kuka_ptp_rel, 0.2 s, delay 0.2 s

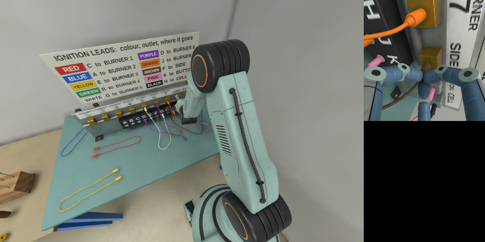R joints 0 35 123 13 -52 30, 619 -43 988, 91 -18 -38, 20 -61 77, 4, tips 0 -12 132, 6 4 132, -10 6 132. Torso joints 301. Base. Camera 39 181 1547, 57 -24 -78, -38 -92 0

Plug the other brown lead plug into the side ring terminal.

PTP_REL {A1 -0.06, A2 0.06, A3 -0.44, A4 0.14, A5 0.33, A6 -0.14}
GRIP(0.2)
